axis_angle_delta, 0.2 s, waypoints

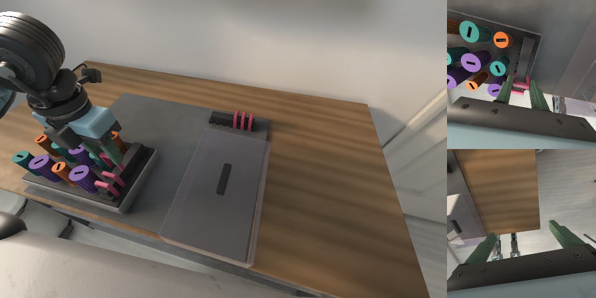R 411 -282 1083, 0 0 -100, 0 -100 0, 110. L 384 297 912, -1 0 -100, -7 -100 0, 33. Base. Head 11 52. Camera 212 15 1224, 60 12 -79, 20 -98 0

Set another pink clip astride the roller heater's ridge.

left position: 0.0 0.0 -0.5; gripper: 2.4
base: 0.0 0.0 0.0
